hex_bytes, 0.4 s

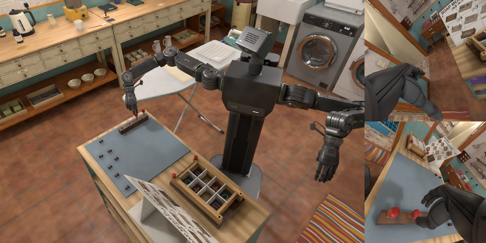R -306 982 1121, 0 100 0, 21 0 -98, 31, tips 12 18 104, 20 61 106, 5 61 105, -8 34 56, -18 33 50. L 518 818 567, 0 100 0, 38 0 93, 81, tips 13 10 103, 18 -89 104, 3 -90 105, -11 -90 102, -24 -88 86. Base. Camera 1936, -1 70 72, 100 2 0

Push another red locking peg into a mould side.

80580C8EA8008008009EC800800800800800800800800800800800800800800800800800800800800800000800800800800800800800800800800800800800800800800800800
